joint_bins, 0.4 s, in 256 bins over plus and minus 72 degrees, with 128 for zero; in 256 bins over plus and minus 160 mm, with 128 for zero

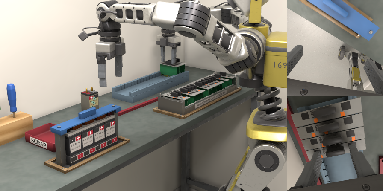R joints 101 61 -107 71 -83 85 -63, 495 -453 115, 0 0 -100, -95 32 0, 50. L joints -26 124 30 94 120 -88 20, 419 381 265, 0 0 -100, 0 -100 0, 110. Torso joints 422. Base. Camera -183 1695 687, 33 -89 -32, -94 -35 -1

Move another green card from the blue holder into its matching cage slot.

127 128 128 129 127 126 128 115 128 128 128 128 128 128 128 255 128 128 128 128
